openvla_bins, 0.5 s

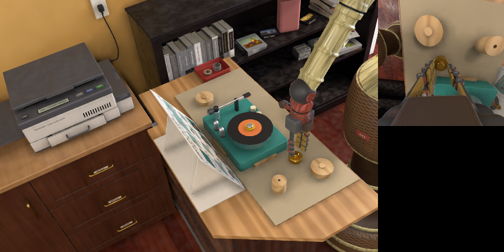R 395 81 1449, 12 70 71, -80 49 -35, 36. Camera 1207, -13 -70 -71

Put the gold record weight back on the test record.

128 130 131 128 128 128 70
